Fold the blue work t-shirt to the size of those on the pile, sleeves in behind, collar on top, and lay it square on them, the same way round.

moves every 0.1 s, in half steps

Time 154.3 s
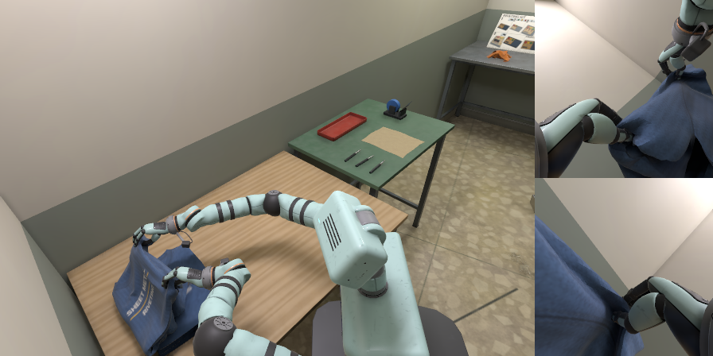C538 R379703431429568482434427483002t515534603i518549606m506548607e496693464 L417702389427568498568573501002t511460604i513446605m503447605e468656324

R527526518500494496500 L525526516502500496500
R527526518 L525524516
R527524516502496498500 L525522518500502498500
R525522516502494498500 L523522516
R517512507 L515512507500500498500e505508516
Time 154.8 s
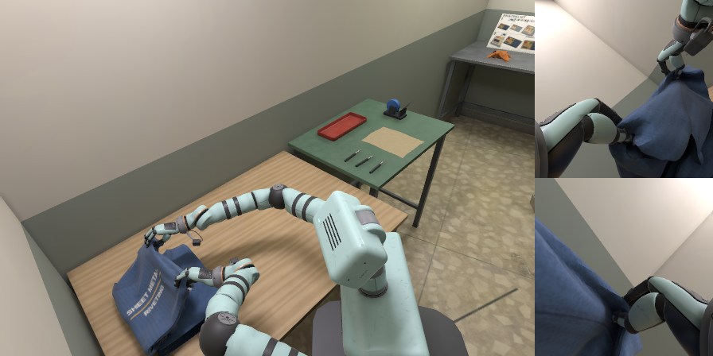C538 R386711437431570479434428478002t515533603i518549606m506548606e501690470 L423711395429570498570571501002t511460604i513446605m503447605e468662329

hold
L504496496
R504496496
hold
hold
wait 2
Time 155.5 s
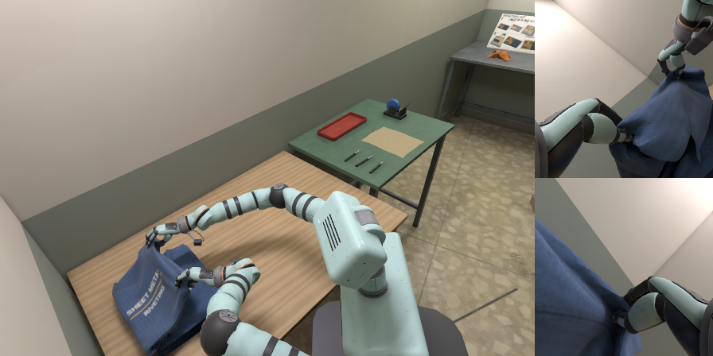C538 R386711437432570479434428478002t515533603i518549606m506548606e502690471 L423711395429570498570571501002t511460604i513446605m503447605e469661330

hold
hold
R510504503500498498500 L510506505
R515514509500496496500 L517518511e499530510
R519516512500496498500 L521520514e496544506
R521518514 L521518514500500498500e496548504
